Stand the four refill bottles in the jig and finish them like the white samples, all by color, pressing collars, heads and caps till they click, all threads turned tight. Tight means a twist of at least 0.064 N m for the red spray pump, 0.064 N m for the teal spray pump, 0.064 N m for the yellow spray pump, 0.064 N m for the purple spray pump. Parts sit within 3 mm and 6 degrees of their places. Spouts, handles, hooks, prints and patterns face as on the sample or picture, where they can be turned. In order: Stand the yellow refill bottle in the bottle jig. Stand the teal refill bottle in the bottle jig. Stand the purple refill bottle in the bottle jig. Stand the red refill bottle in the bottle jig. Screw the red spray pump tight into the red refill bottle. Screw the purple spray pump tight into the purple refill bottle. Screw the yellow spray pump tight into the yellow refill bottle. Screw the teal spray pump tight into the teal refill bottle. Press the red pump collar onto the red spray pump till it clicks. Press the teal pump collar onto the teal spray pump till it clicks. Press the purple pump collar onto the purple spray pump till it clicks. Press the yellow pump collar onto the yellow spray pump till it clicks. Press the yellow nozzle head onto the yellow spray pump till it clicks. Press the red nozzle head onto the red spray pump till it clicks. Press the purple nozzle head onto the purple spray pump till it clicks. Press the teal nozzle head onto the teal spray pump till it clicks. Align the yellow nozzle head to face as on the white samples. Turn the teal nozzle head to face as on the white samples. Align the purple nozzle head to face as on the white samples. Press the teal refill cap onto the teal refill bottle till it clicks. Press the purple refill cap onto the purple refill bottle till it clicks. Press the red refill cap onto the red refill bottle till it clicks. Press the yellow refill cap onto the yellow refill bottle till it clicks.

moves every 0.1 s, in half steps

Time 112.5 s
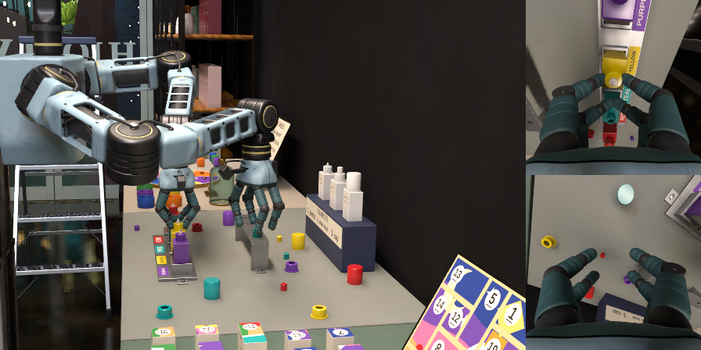C511 R500594606500600500435500576042t519471631i519529631m481529631r481471631e446550552 L454608656501600502401501483016t519516630i519484631m481495626r481506627e444523725

L508500501500568500500
L506500501500554500500
L504500501500544500500
L504500501500540500500
L504500501500540500500
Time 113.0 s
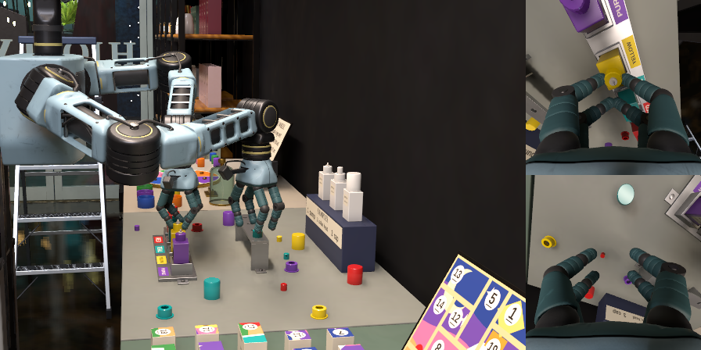C511 R500594606500600500435500576042t519471631i519529631m481529631r481471631e446550552 L456608656502600502403501526016t519516630i519484631m481495627r481506627e444524725

L504500501500540500500
L504500501500540500500
L502500500500540500500
L502500498500536500500
L502500500500532500500
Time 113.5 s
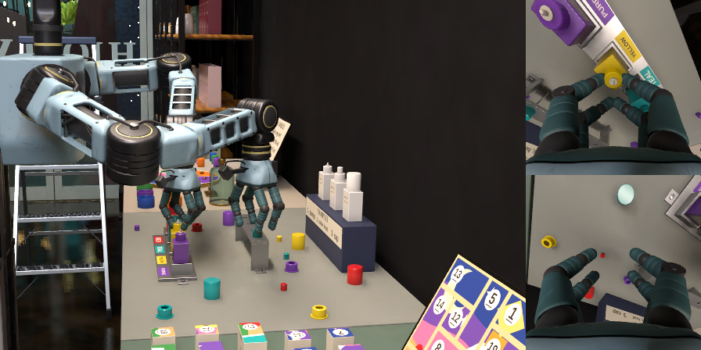C511 R500594606500600500435500576042t519471631i519529631m481529631r481471631e446550552 L457608656502600501416501554016t519516630i519484631m481495627r481506627e444525725

L500500500500520500500
hold
L498498502500500500500
hold
hold
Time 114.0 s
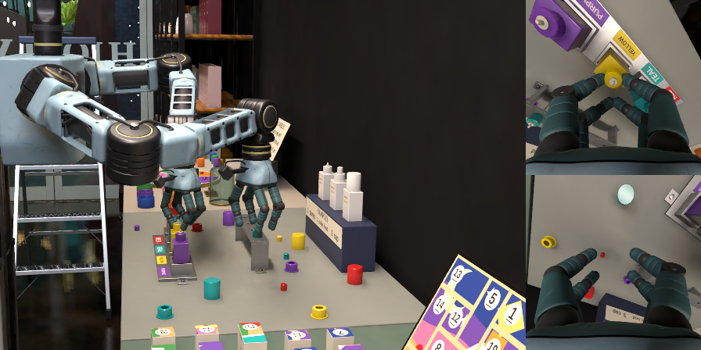C511 R500594606500600500435500576042t519471631i519529631m481529631r481471631e446550552 L458608656502600501420501560016t519516630i519484631m481495627r481506627e444525725

hold
hold
L500500500500514500500
L500500498500526500500
L500500500500524500500
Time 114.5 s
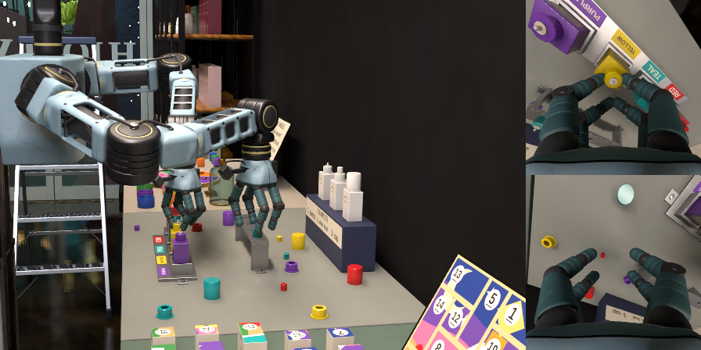C511 R500594606500600500435500576042t519471631i519529631m481529631r481471631e446550552 L458608655502600501425501567016t519516630i519484631m481495627r481506627e444525725

hold
L498500502
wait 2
R498498502500502500500t500497500i500503500m500503500r500497500 L498500502500504500500t499489496i501517493m500510495r500491495
R497498506500498500500 L498494502t500501500i500501500m500501500r500501500
R496500522500476500500 L498476502500504498500t500502500i500498500m500498500r500502500
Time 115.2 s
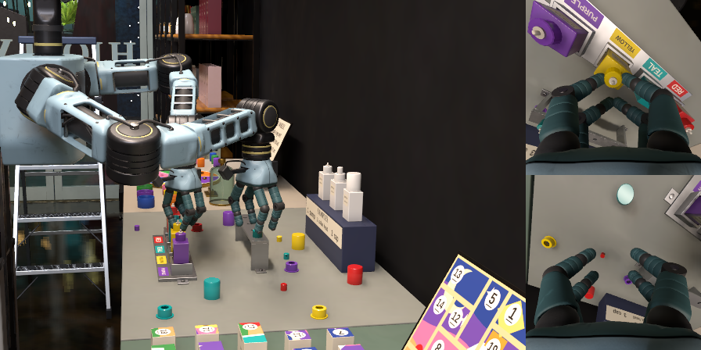C511 R500594606500600500435500576046t519469631i519531631m481531631r481469631e446550552 L458608655502600501428501569018t519517630i519483631m481495627r481507627e444525725

R494502544500446500500 L499454506503502496500t500504500i500496500m500496500r500504500
R492506568500414500500 L509442530503496496500t500510500i500490500m500485502r500513502
R489506583500394498500 L518446560505490497500t499516500i500484500m500477503r500522503
R486508589500382498500 L528468592505486497500i500487500m500478503r500521503
R486508589500378498500 L533488611505484497500m500484502r500515502
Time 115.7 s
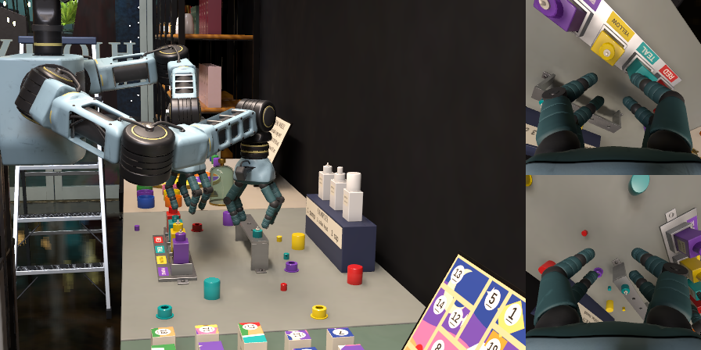C511 R499596620500600500403500524048t519468631i519532631m481532631r481468631e452551560 L461598664504600503425501566047t519532631i519469631m481475630r481525630e441519733

R487508585500376500500 L531504621504484499500m500491501r500508501
R486508581500376500500 L527512625506482499500r500505501
R486508577500376500500 L517516625504482499500e456500577
R489510573500378500500 L508518627504482499500e447498580
R492512570500378500500 L498520628502482498500m500499500
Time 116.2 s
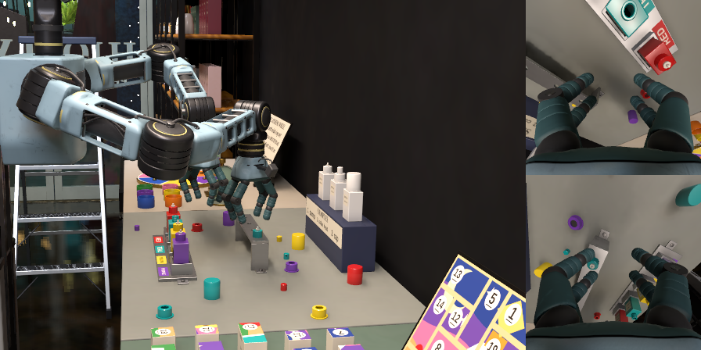C511 R496598637499600500424500435048t519468631i519532631m481532631r481468631e458551572 L467601691505600506417500556052t519534631i519466631m481467631r481534631e432519751

R493514564502382498500 L491522628502482500500
R497514552502398498500 L484528625500482500500
R498514536502420498500 L477536620502484500500
R498510520500452500500 L473554607502484500500
R499506508500478500500 L473570593502484500500
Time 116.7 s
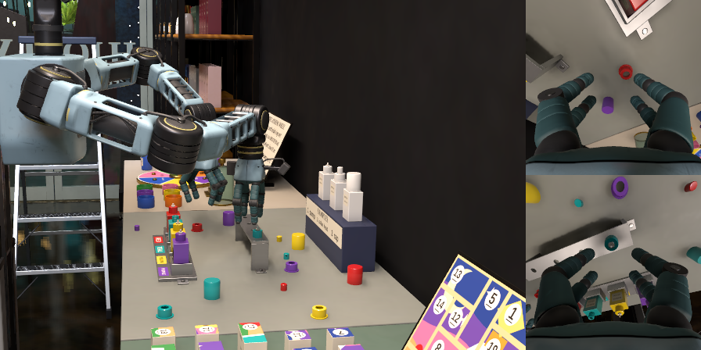C511 R496601648499600500486500401048t519468631i519532631m481532631r481468631e461550580 L464608719504600507410500544052t519534630i519466631m481466631r481534631e416523768

L479574563502486500500
L486568536502488500500e497522504
R499498496 L494544513
hold
hold
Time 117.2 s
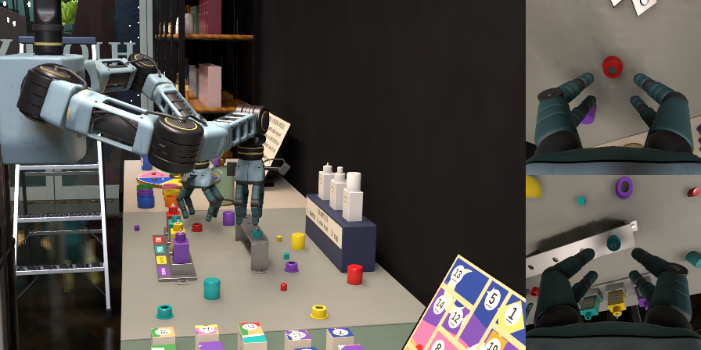C511 R496601649499600500489500401048t519468631i519532631m481532631r481468631e461550580 L461621728503600507407500538052t519534631i519466631m481466631r481534631e413527770

hold
hold
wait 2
R498500498
L499498496
hold
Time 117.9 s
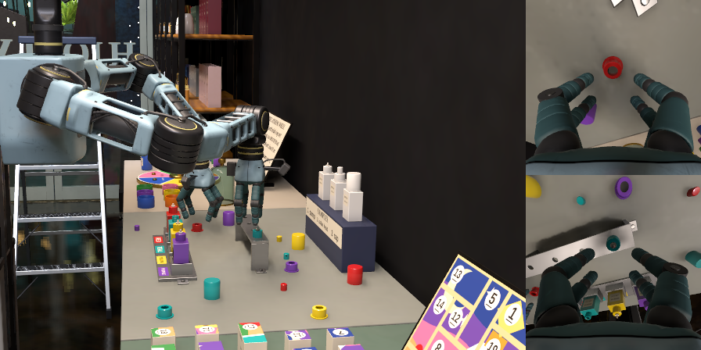C511 R496601649499600500489500401048t519468631i519532631m481532631r481468631e461550580 L461621727503600508407500537052t519534631i519466631m481466631r481534631e413527770

hold
R498498498
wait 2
R499504494500472500500t500502500i500497500m500497500r500503500
R498512489500442500500t500508499i500488498m500488498r500512498
R501520484502410498500t500503500i500496500m500496500r500504500
